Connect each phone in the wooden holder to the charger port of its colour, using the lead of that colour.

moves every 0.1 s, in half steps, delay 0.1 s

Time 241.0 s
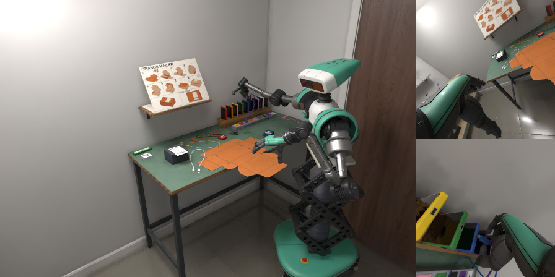C524 R571682841547586518468498595017t517524606i517569607m506543574r491540565l479539560e612650746 L560658548477596515582527450096t515512623i521394624m504394625r487393622l472396602e636686516

R502496501493510512500
hold
R500500500500500500500
hold
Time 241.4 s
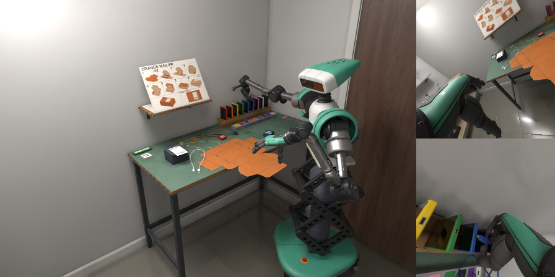C524 R571682841541591511474500597017t517524606i517569607m506543574r491540565l479539560e610646746 L560658548477596515582527450096t515512623i521394624m504394625r487393622l472396602e637686516

Rt500502500i500498500
R504498501503504502500t500503499i500497499m500500499
R509496504506508505500t500502500i500499500m500501500
R512494507508510503500t500503499i500497499m500500499
R511494506508508503500t501507499i501493498m500500497r499500497l500500498
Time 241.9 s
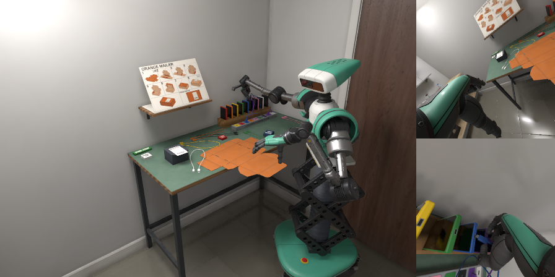C524 R572681842540591512478497597014t517526606i517567607m506544574r491540565l479539560e612649747 L560658548477596515582527450096t515512623i521394624m504394625r487393622l472396602e636686516

R508500503t500501500i500499500m500499500r499500500l500500499
R504506501502502501500t500498501i499503501m500500501r500500501l500500501
R504508501i499505502r500500502l500500501
R504508501
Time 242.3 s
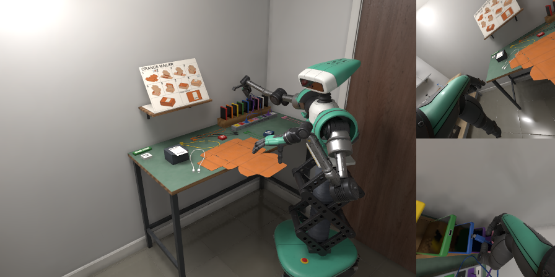C524 R573682842539591514481494598012t517528606i517566607m506543574r490540565l479539559e614652748 L560658548477596515582527450096t515512623i521394624m504394625r487393622l472396602e636686516

R504508501
R504508501
hold
hold
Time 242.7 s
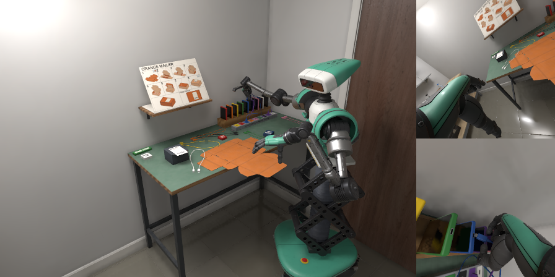C524 R574683843539591514481494598014t517527606i517568608m506544574r490540566l478539560e615653748 L560658548477596515582527450096t515512623i521394624m504394625r487393622l472396602e636686516

hold
R498500499i500499500
R498502499t500503499i500497499m500500499r500500499l501500499
Rt500502500i500498500m500500501r500500501l501500500
Rt500504500i500495500
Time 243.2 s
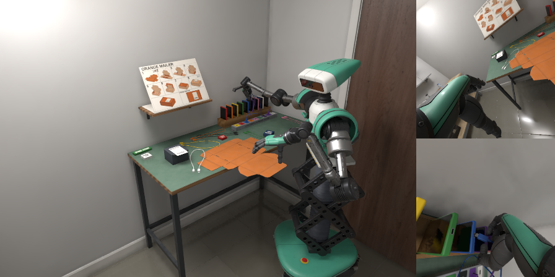C524 R574684842539591514481494598011t517528606i517566607m506543574r490540565l479539559e615653748 L560658548477596515582527450096t515512623i521394624m504394625r487393622l472396602e636686516

Rt500503501m500500501r500500501
Ri500495500
Rt500502500i500495500
Rt500502500i500495500
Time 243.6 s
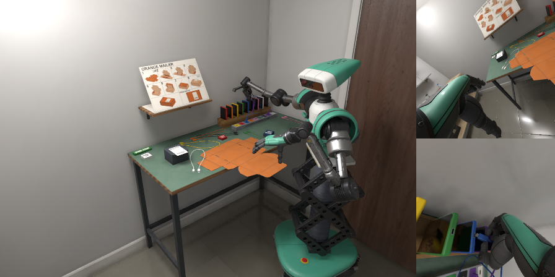C524 R574684842539591514481494598006t517531607i518561608m506543575r490540566l479539560e615653748 L560658548477596515582527450096t515512623i521394624m504394625r487393622l472396602e636686516

Rt501503500i501495500
Rt501503500i501495500
Rt500500499i500498499
Rt500504497i501495496m500500498r500500498l500500498
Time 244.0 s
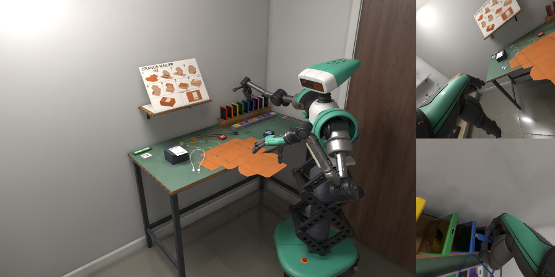C524 R574684842539591514481494598003t518533607i519557609m506543575r490540566l479539560e615653748 L560658548477596515582527450096t515512623i521394624m504394625r487393622l472396602e636686516

Rt500508495i501492494m500500497r500500497l500500497
Rm500500497
Rt501509496i502491496m500500497r500500497l501500497
Rm500500497r500500497
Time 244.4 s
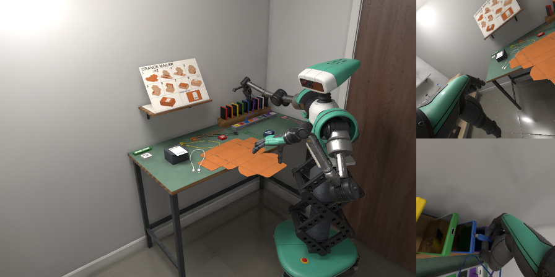C524 R574684842539591514481494598001t517534605i519557607m506543571r490540563l479539557e615653748 L560658548477596515582527450096t515512623i521394624m504394625r487393622l472396602e636686516

Rm500500497l501501498
Rm500500497r500500497l500501498
hold
Rm500500497r500501497l500500498
R500498500
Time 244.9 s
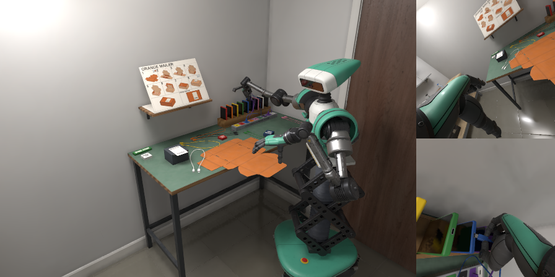C524 R574684842539591514481494598001t517534606i520557608m506544567r490540559l479540554e615653748 L560658548477596515582527450096t515512623i521394624m504394625r487393622l472396602e636686516

R497490500503496492500m500500497r500501498l500501498
R497484500506490485500
R496486499508486479500
R494492498510486477500m500501498r499501499l500501499
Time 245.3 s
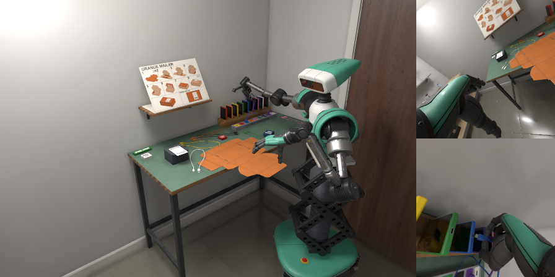C524 R574682843544588518476492597001t517534606i520557608m507544564r490541557l478541552e614654748 L560658548477596515582527450096t515512623i521394624m504394625r487393622l472396602e636686516

R491496498510484477500
R493496500510484477500
R494496498510486477500m500501500r500501499
R492496497510486477500
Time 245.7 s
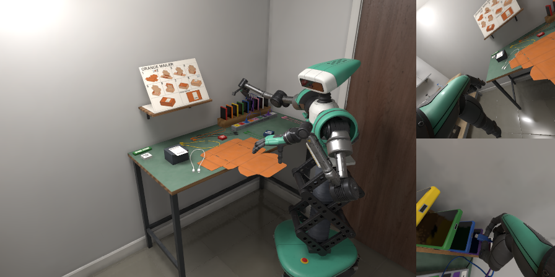C524 R573680843556577530464491593001t517534606i520557608m507545563r490542557l478542551e615656747 L560658548477596515582527450096t515512623i521394624m504394625r487393622l472396602e636686516

R492498497510484477500
R492498497510484477500
R494498495510486477500
R492498497510486477500
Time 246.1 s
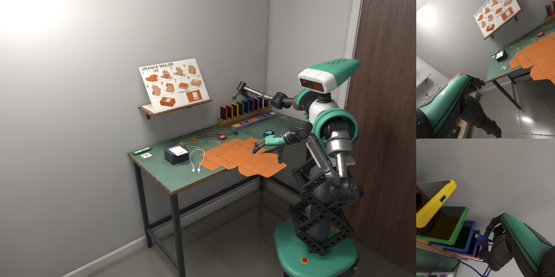C524 R571680843564565541452492587002t517534606i520557608m506545563r490543556l478542551e617660747 L560658548477596515582527450096t515512623i521394624m504394625r487393622l472396602e636686516

R494498498508486476500
R494498498508486476500
R494498495510486477500
R494498495510486480500
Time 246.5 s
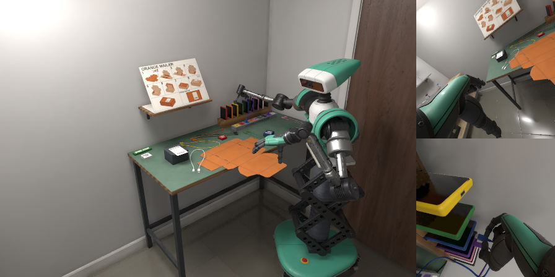C524 R570679842569550552442495581002t517534606i520557608m506545563r490543556l478542551e619662748 L560658548477596515582527450096t515512623i521394624m504394625r487393622l472396602e636686516

R495500496505490486500
hold
hold
R502504501499498502500t502509496i501490494r500501500
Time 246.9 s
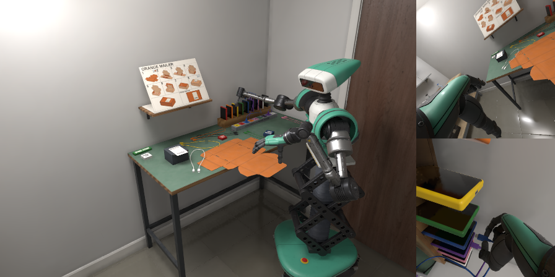C524 R569678842570542558437498578002t517534606i520557608m506545563r490543556l478542551e620663748 L560658548477596515582527450096t515512623i521394624m504394625r487393622l472396602e636686516

R502508501498494503500
R502508501i501489494
R500508500t502510495
R498508499
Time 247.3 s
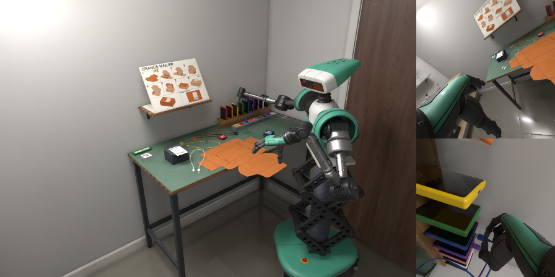C524 R569680842568544559435497576002t518534606i519556608m506545563r490543556l478542551e622664749 L560658548477596515582527450096t515512623i521394624m504394625r487393622l472396602e636686516

R498506499
R502502501
hold
R500502500
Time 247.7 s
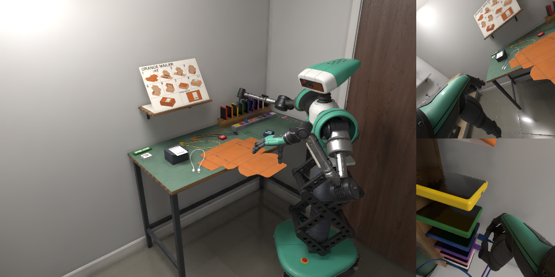C524 R569681842568544559435497576001t518534606i519556608m506545563r490543556l478542551e622664749 L560658548477596515582527450096t515512623i521394624m504394625r487393622l472396602e636686516

R497502498
R498502499
hold
R502504501
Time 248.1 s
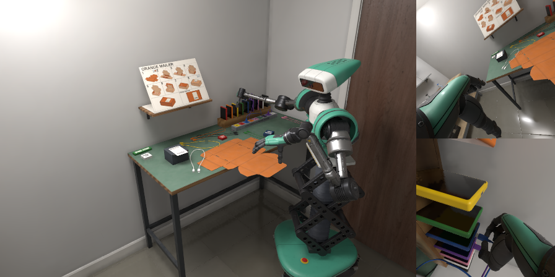C524 R569681842568544559435497576001t518534606i519556608m506545563r490543556l478542551e622664749 L560658548477596515582527450096t515512623i521394624m504394625r487393622l472396602e637686516

hold
hold
hold
R499504502498500499500
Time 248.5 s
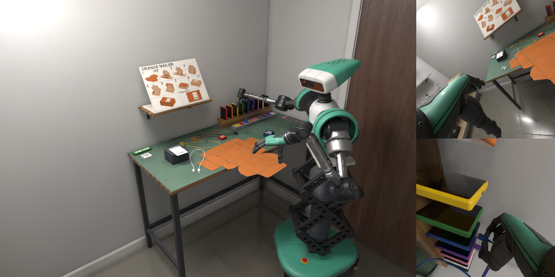C524 R569681842568544559435497576001t518534606i519556608m506545563r490543556l478542551e622664749 L560658548477596515582527450096t515512623i521394624m504394625r487393622l472396602e637686516

R500502500t502514493i503486491
R500498497
R501496498t502516492i503484490
R500496500
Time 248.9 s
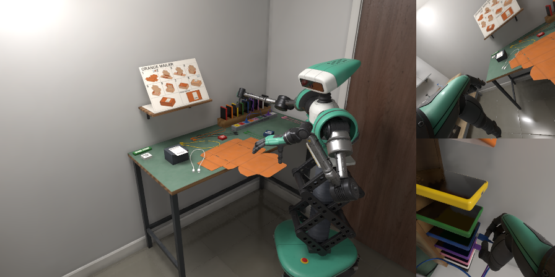C524 R569681842568544559435498576001t518534606i519556607m507545563r490543556l478542551e622664749 L560658548477596515582527450096t515512623i521394624m504394625r487393622l472396602e636686516

hold
R498500499
R498504499
R500504500
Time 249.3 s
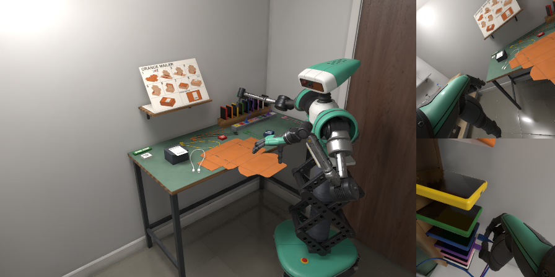C524 R569681842568544559435498576001t518534606i519556608m507545563r490543556l478542551e622664749 L560658548477596515582527450096t515512623i521394624m504394625r487393622l472396602e636686516

hold
hold
hold
R500500500
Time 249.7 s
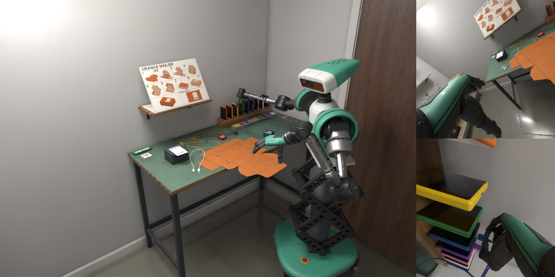C524 R569681842568544559435498576001t517534606i519556608m507545563r490543556l478542551e622664749 L560658548477596515582527450096t515512623i521394624m504394625r487393622l472396602e636686516

R500496500
R500496497
hold
R500500500
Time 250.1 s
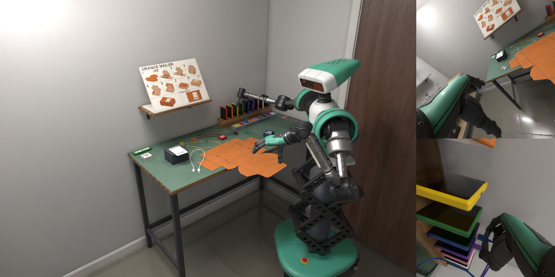C524 R569680841568544559435498576001t517534606i519556608m507545563r490543556l478542551e622664749 L560658548477596515582527450096t515512623i521394624m504394625r487393622l472396602e636686516

R502502501
R500504500
R500504500
hold
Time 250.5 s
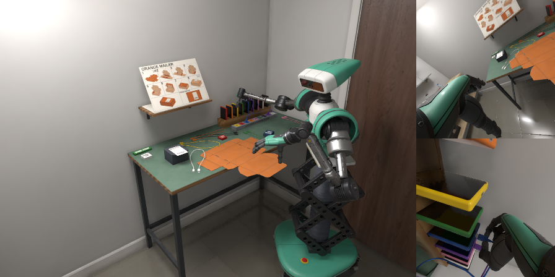C524 R569681842568544559435498576001t517534606i519556608m507545563r490543556l478542551e622664749 L560658548477596515582527450096t515512623i521394624m504394625r487393622l472396602e636686516

hold
R500498500
R500494503
R502494504t504516492
